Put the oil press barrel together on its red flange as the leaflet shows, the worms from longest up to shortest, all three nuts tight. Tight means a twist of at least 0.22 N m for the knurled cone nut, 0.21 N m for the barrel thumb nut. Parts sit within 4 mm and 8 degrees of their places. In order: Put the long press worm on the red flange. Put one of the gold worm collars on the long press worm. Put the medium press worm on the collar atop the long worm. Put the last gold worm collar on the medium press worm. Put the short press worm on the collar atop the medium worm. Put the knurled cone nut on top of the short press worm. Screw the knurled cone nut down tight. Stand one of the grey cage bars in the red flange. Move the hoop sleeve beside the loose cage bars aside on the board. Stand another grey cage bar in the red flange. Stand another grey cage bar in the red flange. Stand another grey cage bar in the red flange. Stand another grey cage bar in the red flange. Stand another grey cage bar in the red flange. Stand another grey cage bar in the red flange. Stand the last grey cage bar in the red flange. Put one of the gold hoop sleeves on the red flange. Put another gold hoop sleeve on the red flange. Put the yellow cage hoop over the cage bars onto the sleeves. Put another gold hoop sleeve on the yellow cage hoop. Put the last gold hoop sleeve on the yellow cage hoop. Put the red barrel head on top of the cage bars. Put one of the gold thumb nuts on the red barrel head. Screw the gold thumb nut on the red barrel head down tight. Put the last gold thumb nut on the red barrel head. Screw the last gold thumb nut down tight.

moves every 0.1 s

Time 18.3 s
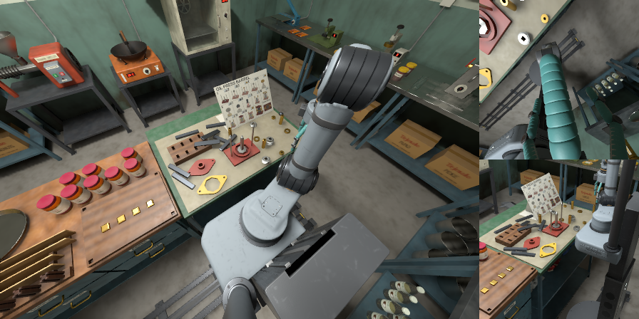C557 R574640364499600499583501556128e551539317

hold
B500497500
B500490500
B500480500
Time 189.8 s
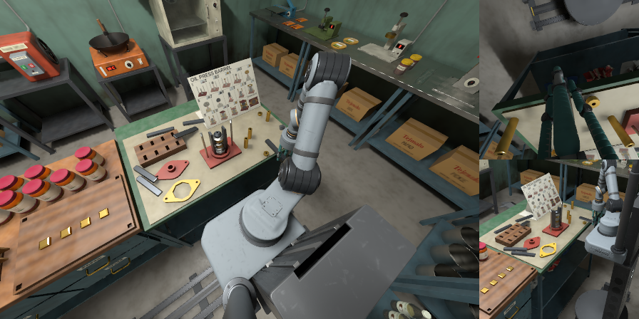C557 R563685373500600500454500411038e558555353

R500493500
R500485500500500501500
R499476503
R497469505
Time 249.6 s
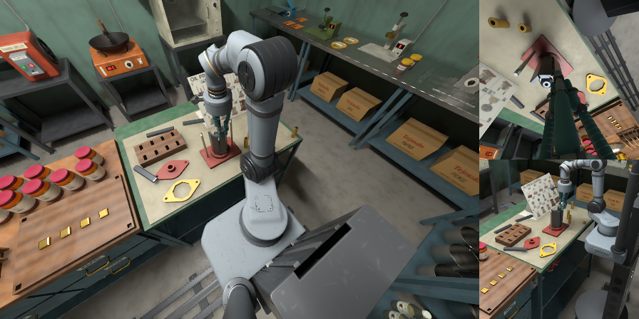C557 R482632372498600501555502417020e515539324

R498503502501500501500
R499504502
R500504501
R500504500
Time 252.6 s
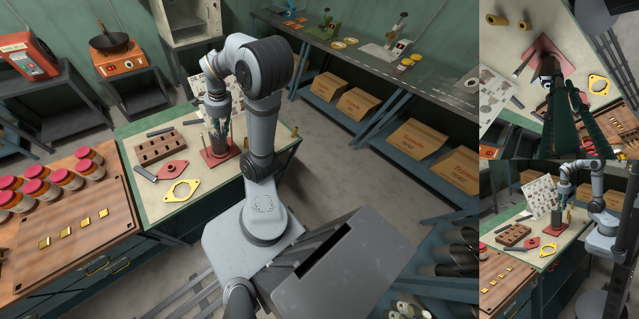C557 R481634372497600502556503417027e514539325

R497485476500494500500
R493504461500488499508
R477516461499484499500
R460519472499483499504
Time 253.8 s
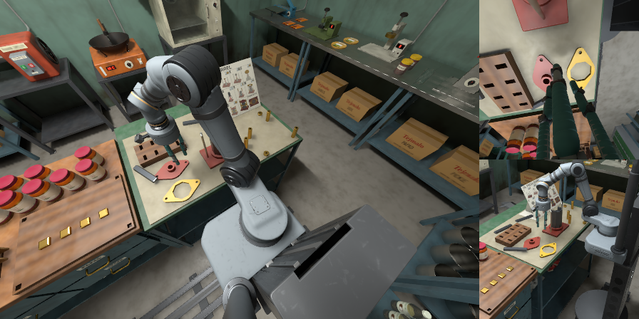C557 R430648349500600500593500463049e477544326

R444517493500486501500
R444517493500486501504
R444517493501485501500
R445519494501485501500
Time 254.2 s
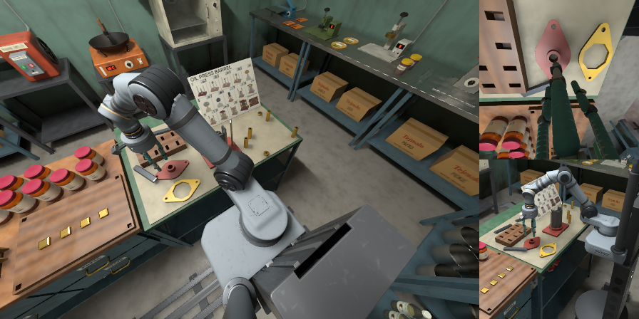C557 R406656345500600499599499484056e455554327

R453521495501487501500
R462524496500491501500
R476522498
R488518500501499502500
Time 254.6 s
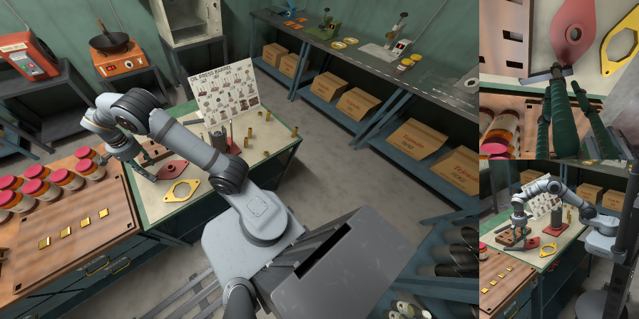C557 R391664342501600499600499497056e440566326

R496510502
R500504501500500501500
hold
hold
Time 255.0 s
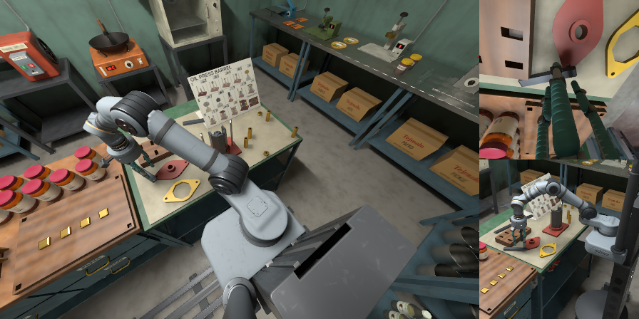C557 R389668342500600500600500498056e439567326

hold
R496506497
R493512495500499500500
R492516494
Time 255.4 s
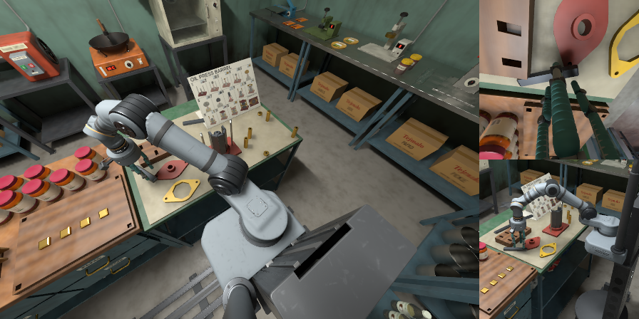C557 R388672341500600500600500499056e438569325

R494516495
R497514497
R498512498501500501500
R499512499
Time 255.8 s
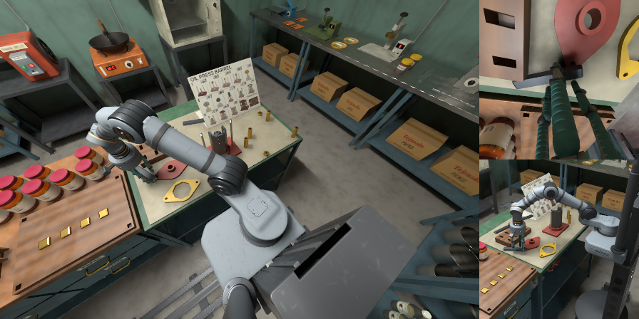C557 R386678339500600500600500499056e435573325

R500510499
R500506500
hold
hold
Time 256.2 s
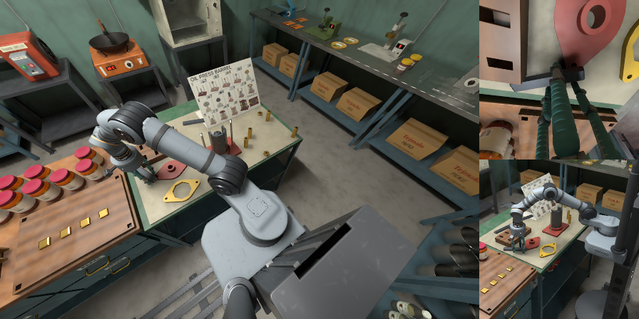C557 R386680339500600501600500499056e434574325

R500499500500499500484
hold
hold
hold
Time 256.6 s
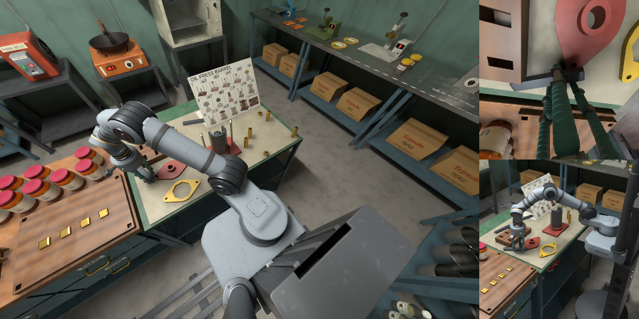C557 R386680339500600501600500499048e434574325

hold
hold
hold
hold
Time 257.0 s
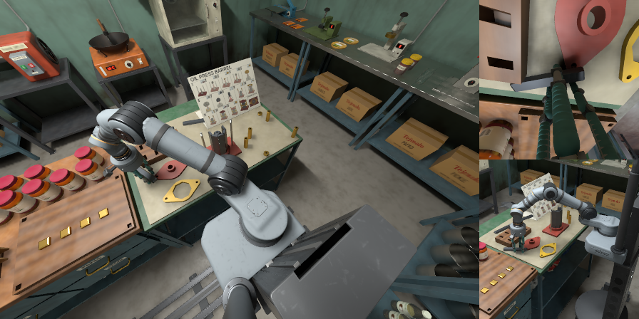C557 R386680339500600501600500499048e434574325

R498500493499506500500
R497501485499513500500
R498501475500518500500
R500500468499519499500
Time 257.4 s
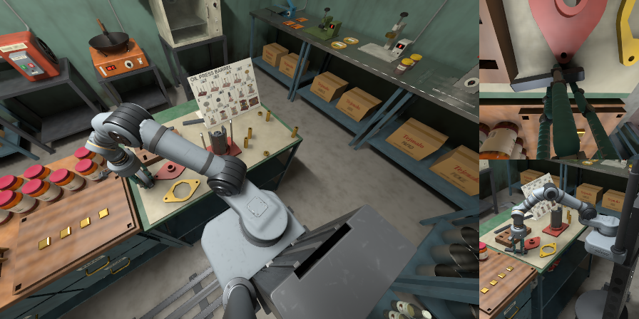C557 R385680332499600500598501479047e434573321

R507499467499514499500
R515500468499507499500e508490486
R519499469499504499500
R520499470499503499500
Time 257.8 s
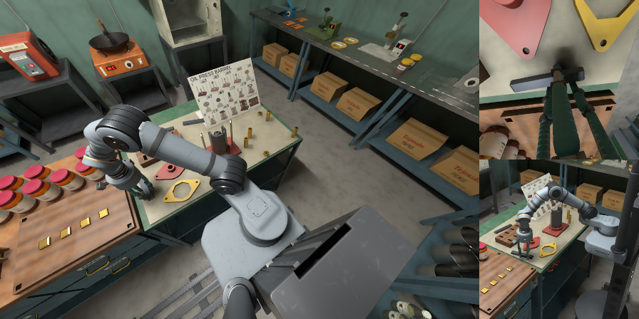C557 R391680318500600500595500467047e436568314

R518499469499503500500
R519499468499503499500
R519499469500504499500
R518499469500504499500
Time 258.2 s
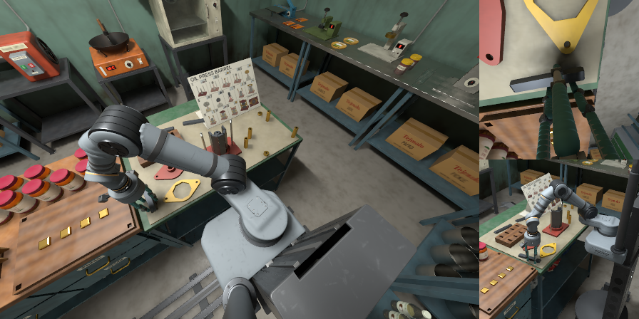C557 R400680305499600500593501462047e440563307

R518499468499503499500
R519499469499503500500
R519499469500503500500
R518498470500503499500
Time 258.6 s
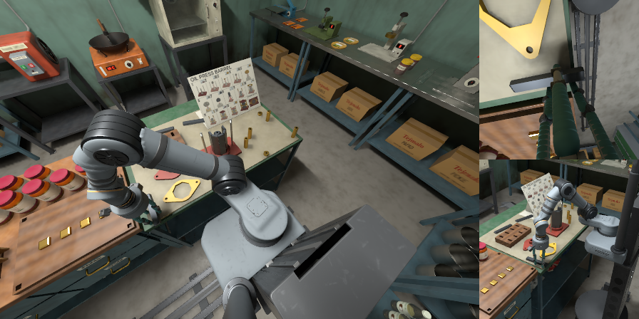C557 R408680291499600500591501458047e443559299

R515498476500502499500
R510499483500502500500
R505499492
hold
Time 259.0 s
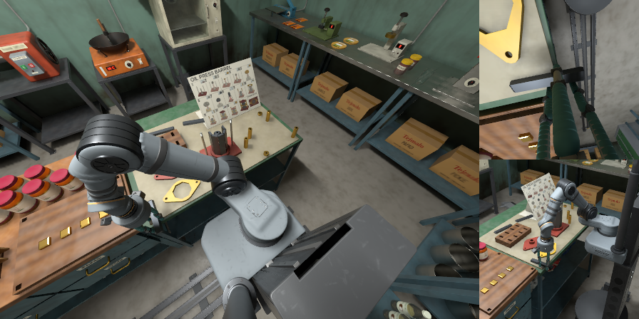C557 R412680286499600500590501455047e445558294

R501499500
hold
R500499500500500500515
R500499500500500500508
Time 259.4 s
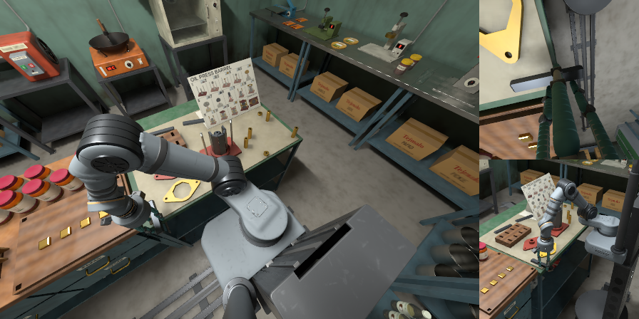C557 R412680286500600500589500455053e445558294

hold
hold
hold
R500499500
R500498500
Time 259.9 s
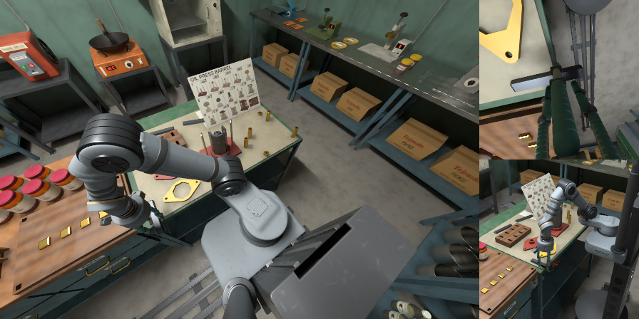C557 R412680285500600500590500455056e445558294

R500492500
R501486500500499499500
R504481498500498499500
R506480495500494500496
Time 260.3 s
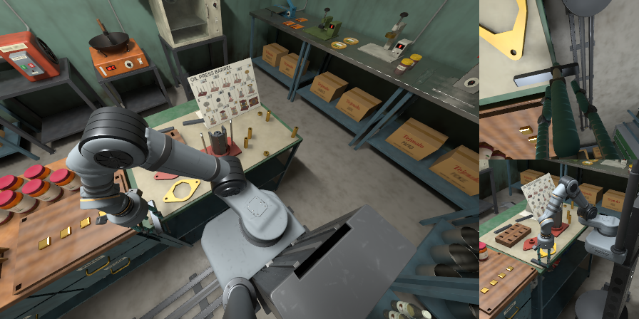C557 R413673285500600500591500458055e449554295

R510489490500482500500
R513500486500471500495
R512505486500470499500
R510506489500474499500
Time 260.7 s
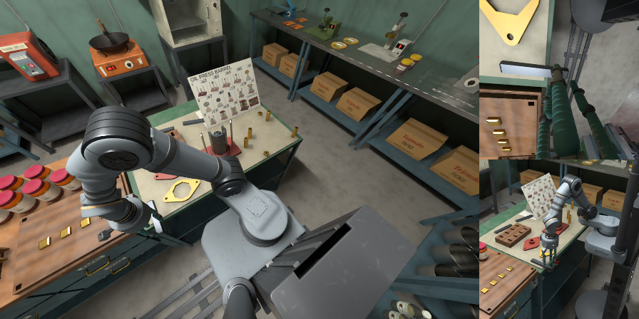C557 R418673280500600500600500495049e452552292

R507507491500483500500
R506506494500493500500
R503504497500498500500
R501502499
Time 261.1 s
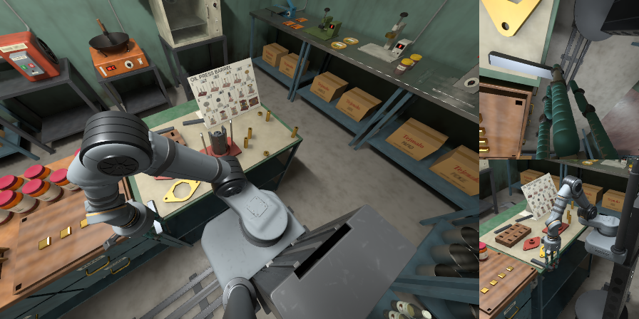C557 R420675278500600500600500507049e452553290

hold
hold
hold
R499505500500501500500
R499511500
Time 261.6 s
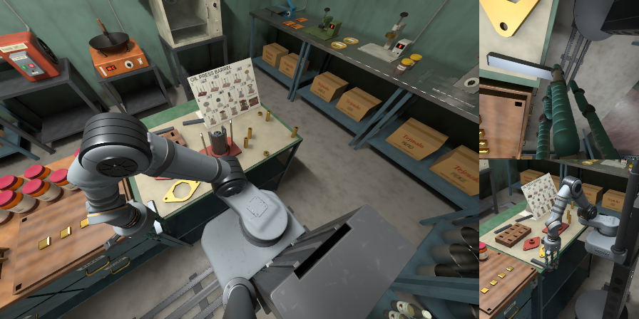C557 R420676278500600500600500506049e451553290

R499515500
R499515500
R500512500
R500509500
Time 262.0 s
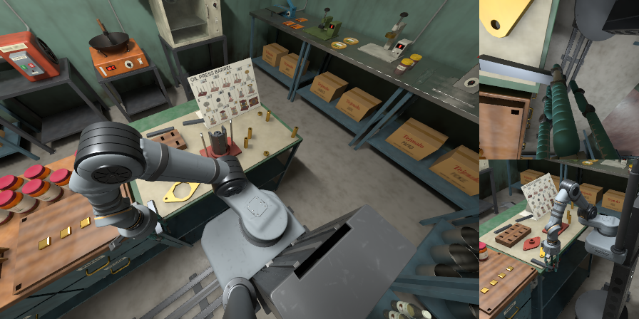C557 R420682278500600500600500506049e448557289

R500507500
R500505500
hold
hold
hold
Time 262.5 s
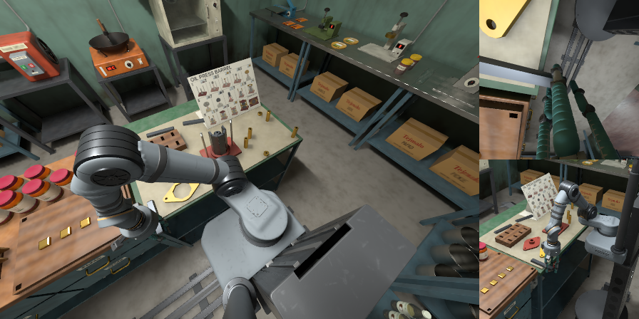C557 R419684278500600500600500506049e446558288

R500500500500500500480
hold
hold
hold
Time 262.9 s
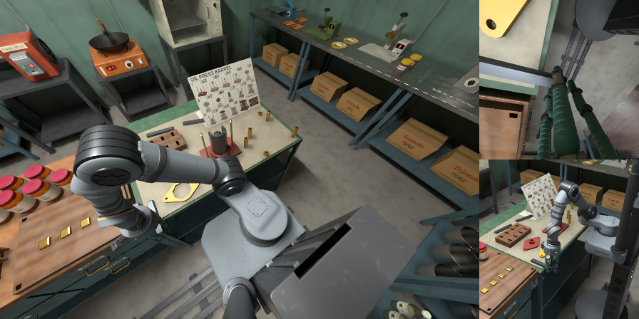C557 R419684278500600500600500506040e446558288

hold
hold
hold
hold
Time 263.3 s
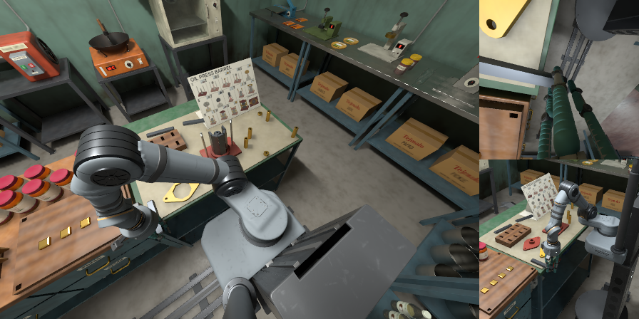C557 R419684278500600500600500506038e446558288

hold
hold
R500493501
R500485501500501501500
R498476504
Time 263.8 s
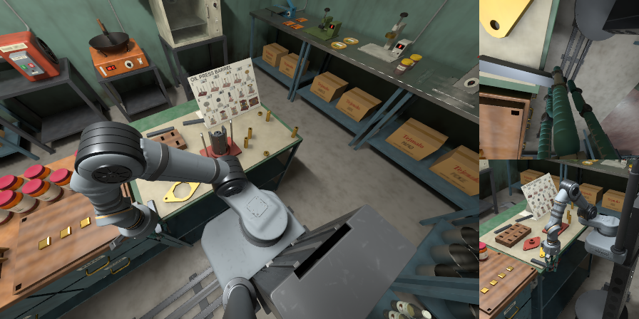C557 R420681278500600500600500505038e448556289

R497470506
R494467509501500500500
R492467513501500500504
R490468516501500501500
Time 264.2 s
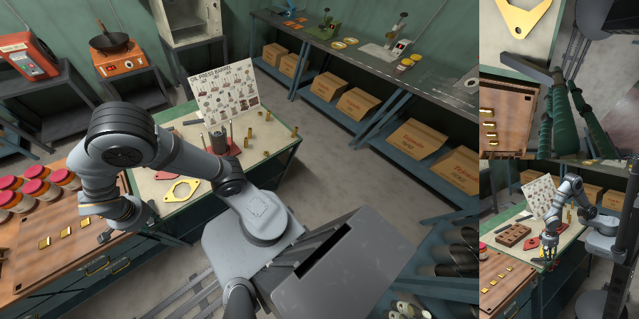C557 R417668282500600500600500505039e455550294

R488470519502500501505
R487474522
R485477523
R485481525501500501500
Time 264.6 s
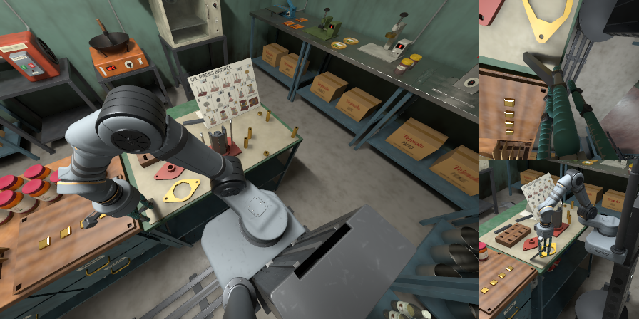C557 R411656290499600501600501505039e459547299

R485485525
R487490520502500501500
R491495514
R495498508
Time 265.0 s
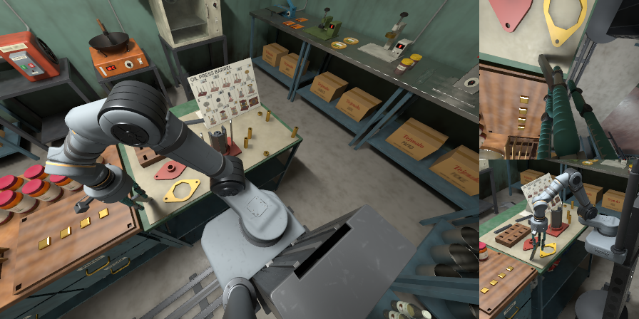C557 R406651298499600502600501505039e458547302

hold
hold
hold
hold
R500499500
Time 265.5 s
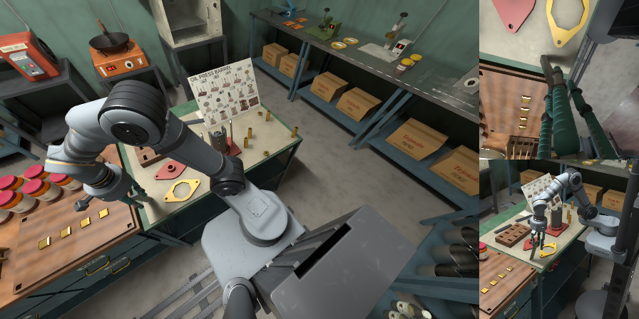C557 R405651299498600503600502505039e458547303

hold
hold
hold
R500500500500500500515
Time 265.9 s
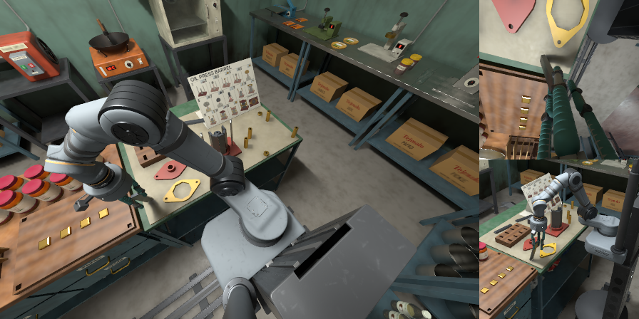C557 R406651299498600503600502505039e458547303

R500500500500500500509
hold
hold
hold
hold
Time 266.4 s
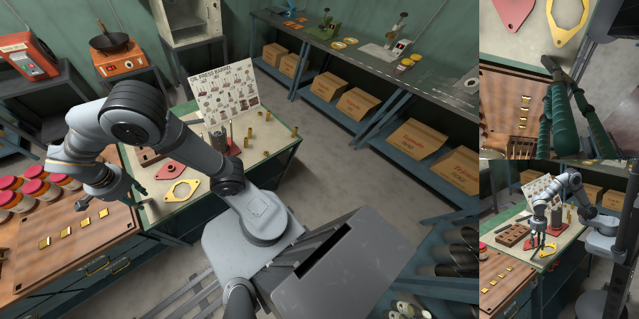C557 R405651299498600503600502505048e458547303

R496500507
R491499514500500500497
R489498519
R489497520500499501496
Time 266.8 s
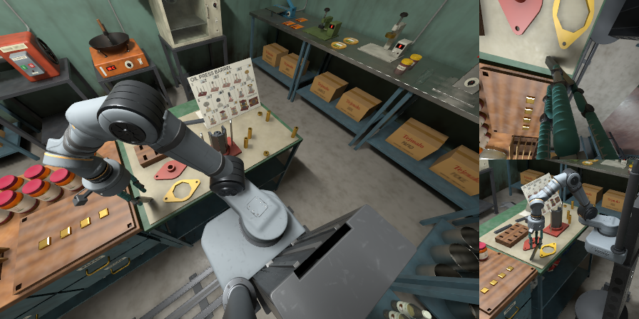C557 R403650303499600502600501505045e456549305

R489493518
R491488515
R492487512501500500500
R494489510
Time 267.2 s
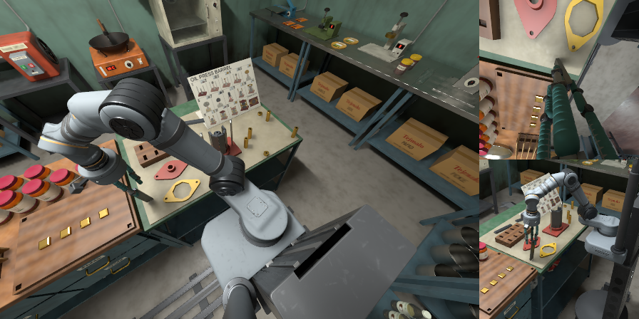C557 R398646311498600502600502506043e455549308

R495494508
R495498507500499500500
R496500504500495500500
R498500500501491500497
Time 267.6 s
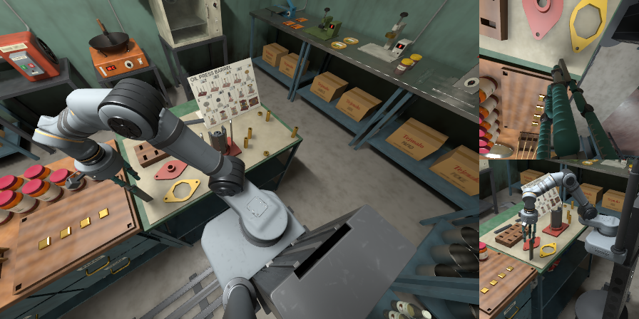C557 R396644314498600502600502509043e453550309

R499500498501483500500
R498500496501476499500
R498500496501471499500
R498500495501467499496
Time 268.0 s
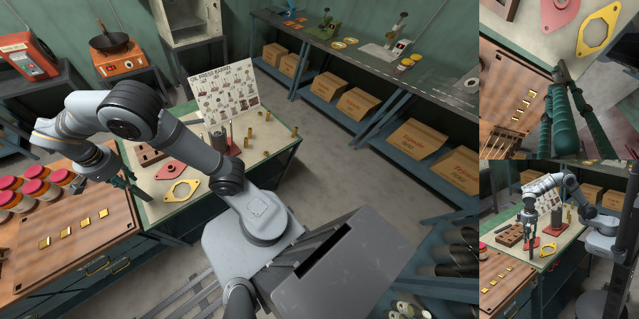C557 R396644312498600503591501541040e453550308

R500500495501466499500
R501500494501467499500
R502500495501470499500
R503500496500474499495
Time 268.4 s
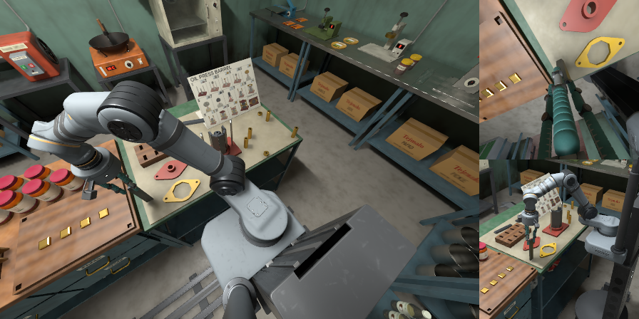C557 R396644310497600503561499579036e454550307

R503500497500482499500
R504500499500490499493
R506500500500496500500
R507500501500499500481
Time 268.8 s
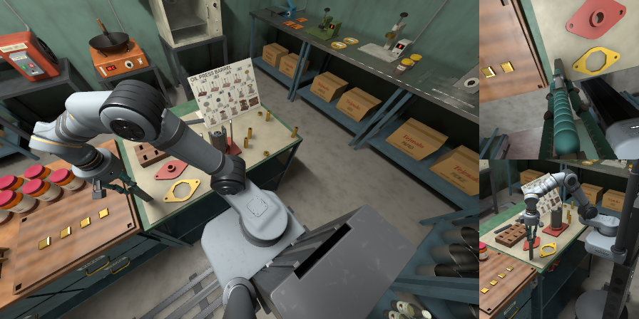C557 R397644309498600503545498589026e455550308

R505500501
hold
hold
hold
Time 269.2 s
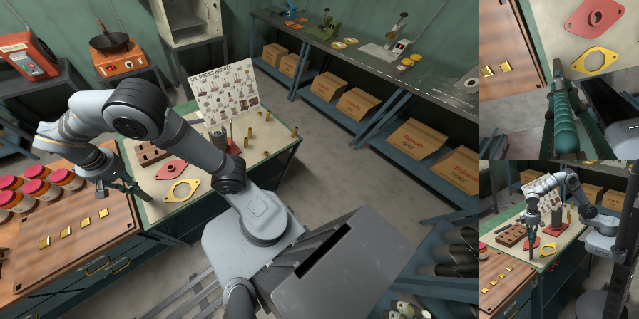C557 R399644310498600503545499589021e456549308

hold
hold
hold
R501493501
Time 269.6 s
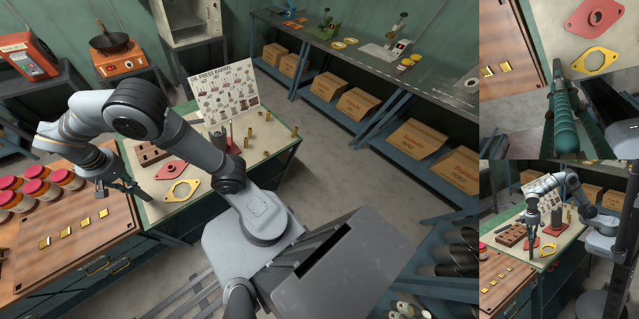C557 R399644310498600503545499589020e456549308

R501487501
R499483500
R500483499
R500489500
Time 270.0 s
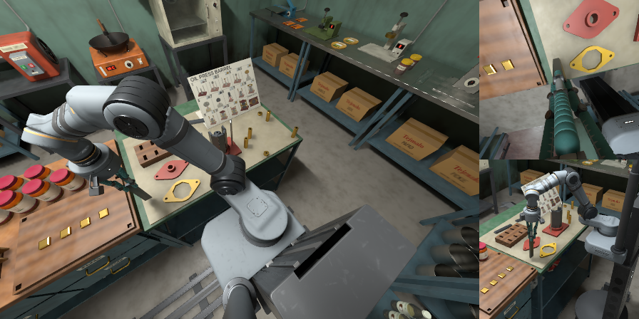C557 R399638310498600503545498589020e458548307

hold
hold
hold
R506497507500507500500
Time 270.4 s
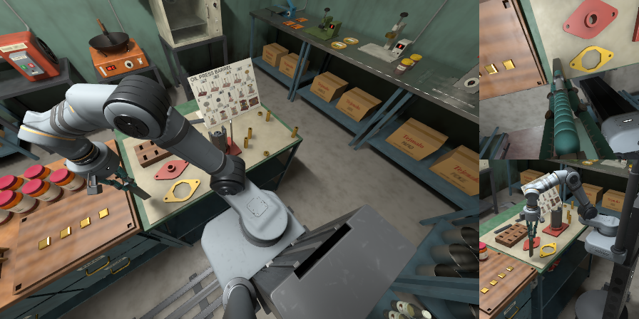C557 R399638310498600503545499589020e458548307

R513495515500516500500
R521493526500525501500
R527491533499532500500
R531490538499537500500
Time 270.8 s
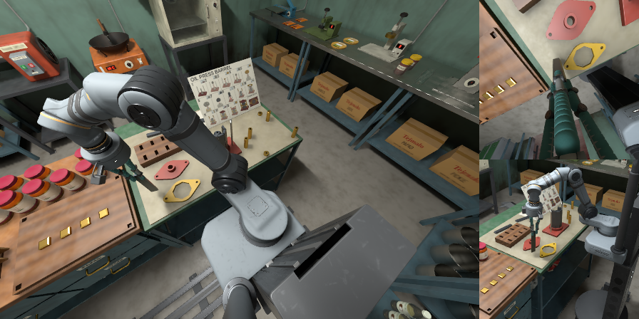C557 R405636318498600503568499573020e465545312

R533490540499540500500
R533489541500541500500
R533489541500541500500
R533489541500541500500
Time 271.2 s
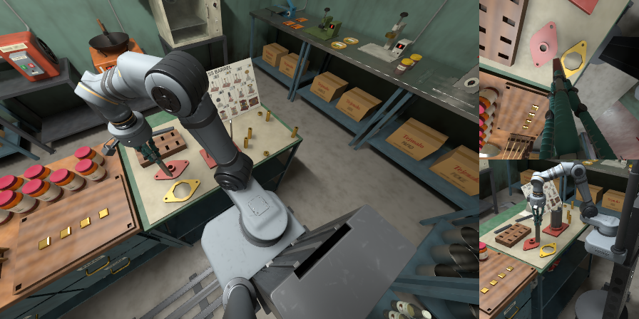C557 R421631338500600502599500514020e476542319

R534490540500541500500
R533489541500541501500
R533489541500541501500
R533489541500540500500
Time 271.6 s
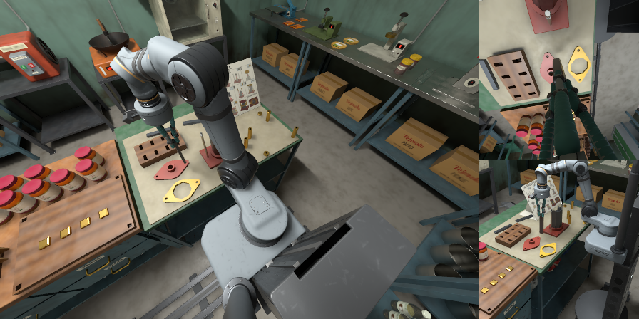C557 R435627356500600501588501453020e484541324

R533490539500540500500e514501516
R530492536500541500500
R527494532500539500500
R522499528500528500500
